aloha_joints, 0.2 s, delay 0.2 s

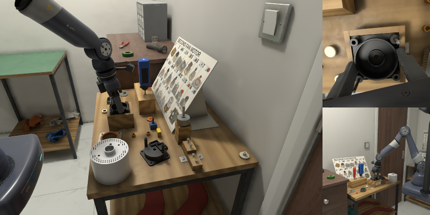R joints -36 34 98 -7 39 29, 430 248 84, 18 4 -98, 19 -98 0, 66. Torso joints 476. Base. Camera 435 -463 468, 20 85 -50, 97 -23 -1
[-0.626, 0.588, 1.714, -0.115, 0.675, 0.514, 0.60, 0.476, 0.000, 0.000, 0.000]

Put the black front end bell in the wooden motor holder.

[-0.626, 0.590, 1.713, -0.117, 0.675, 0.516, 0.74, 0.476, 0.000, 0.000, 0.000]
